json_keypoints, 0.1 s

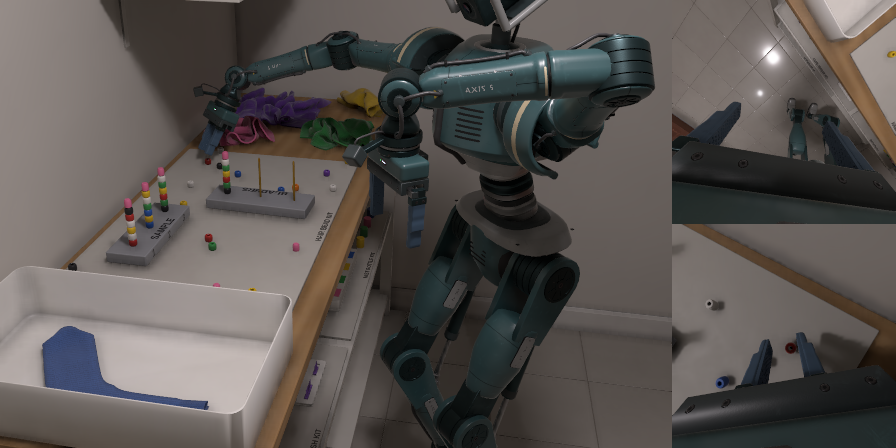R 472 -663 60, 50 7 -86, 13 -99 0, 33. L 428 311 278, 0 0 -100, 0 -100 0, 110. Base. Camera 942 1213 805, -37 -81 -46, -91 41 1
{"right": {"points": [412.1, -671.3, 163.2, 468.9, -636.5, 59.9, 476.0, -689.4, 59.7]}, "left": {"points": [427.7, 311.0, 397.8, 427.7, 246.0, 277.8, 427.7, 376.0, 277.8]}, "base": [0.0, 0.0, 0.000]}

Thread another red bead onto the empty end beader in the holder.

{"right": {"points": [411.8, -674.7, 157.4, 469.3, -642.2, 53.7, 475.0, -695.3, 54.0]}, "left": {"points": [427.7, 311.1, 397.7, 427.7, 246.2, 277.6, 427.7, 376.2, 277.7]}}
